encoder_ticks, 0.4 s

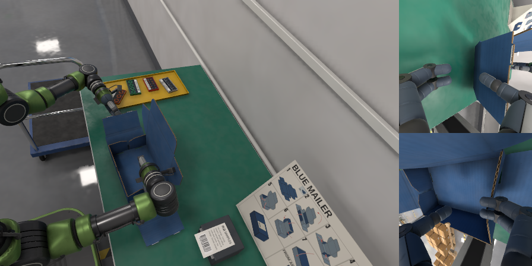R joints 2 6 91 69 -95 95, 502 -67 80, 1 48 -87, 1 -87 -48, 46, tips 0 -32 130, 12 31 131, -12 31 130. L joints 32 6 78 85 -108 66, 505 241 68, 34 -67 -66, -5 -71 70, 45, tips 0 32 129, 12 -31 130, -12 -31 130. Torso joints 646. Base. Camera 354 -502 913, 40 50 -76, 88 -45 16
2075,2116,3080,2838,970,3123,46,0,-32,130,12,31,131,-12,31,130,2411,2119,2932,3010,816,2802,45,0,32,129,12,-31,130,-12,-31,130,646,0,0,2048

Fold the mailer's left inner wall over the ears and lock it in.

2079,2118,3055,2849,970,3109,54,0,-32,130,12,39,133,-12,39,133,2284,2054,3005,3030,872,2666,46,0,32,129,12,-31,131,-12,-30,130,646,0,0,2048
